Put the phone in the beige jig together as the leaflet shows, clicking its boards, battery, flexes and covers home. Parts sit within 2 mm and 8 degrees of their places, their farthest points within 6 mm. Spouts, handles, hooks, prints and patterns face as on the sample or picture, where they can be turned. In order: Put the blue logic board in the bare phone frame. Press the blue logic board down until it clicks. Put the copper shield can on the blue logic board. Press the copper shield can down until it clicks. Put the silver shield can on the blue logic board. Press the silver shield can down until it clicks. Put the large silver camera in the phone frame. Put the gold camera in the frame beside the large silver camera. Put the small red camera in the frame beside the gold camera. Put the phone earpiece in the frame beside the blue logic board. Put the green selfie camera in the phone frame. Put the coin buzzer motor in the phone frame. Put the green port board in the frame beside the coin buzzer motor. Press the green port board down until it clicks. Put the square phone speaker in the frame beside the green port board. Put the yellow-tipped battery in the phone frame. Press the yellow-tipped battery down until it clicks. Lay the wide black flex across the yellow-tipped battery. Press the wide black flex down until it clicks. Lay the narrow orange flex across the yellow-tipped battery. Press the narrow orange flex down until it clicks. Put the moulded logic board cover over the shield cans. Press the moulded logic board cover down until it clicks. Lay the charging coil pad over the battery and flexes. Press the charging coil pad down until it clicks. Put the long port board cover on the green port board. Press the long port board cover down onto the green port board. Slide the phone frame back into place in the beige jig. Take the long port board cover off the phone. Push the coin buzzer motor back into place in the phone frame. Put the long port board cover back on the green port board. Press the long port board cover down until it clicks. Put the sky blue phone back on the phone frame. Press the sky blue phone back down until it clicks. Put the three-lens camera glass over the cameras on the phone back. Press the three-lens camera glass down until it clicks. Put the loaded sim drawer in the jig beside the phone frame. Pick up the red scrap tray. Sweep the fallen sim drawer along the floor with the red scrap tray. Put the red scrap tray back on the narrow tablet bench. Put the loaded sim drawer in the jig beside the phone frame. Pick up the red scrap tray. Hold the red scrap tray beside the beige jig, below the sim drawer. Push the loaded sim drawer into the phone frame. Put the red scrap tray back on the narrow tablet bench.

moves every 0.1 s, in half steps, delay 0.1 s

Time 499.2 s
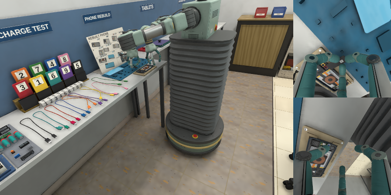C532 R506614559521597486580475445074t500455647i539522647m462523647e529551628 L462617554493600507421490560016t500516632i514493632m486493632e470550480

hold
hold
R503498501
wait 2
R503500501
R503502501
hold
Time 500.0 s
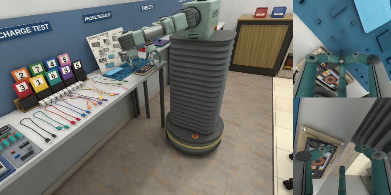C532 R506615559521597486580474445074t500455647i539522647m462523647e529553628 L462617554493600507421490560016t500516632i514493632m486493632e470550480

R503502501
hold
R504500500
R506498499
hold
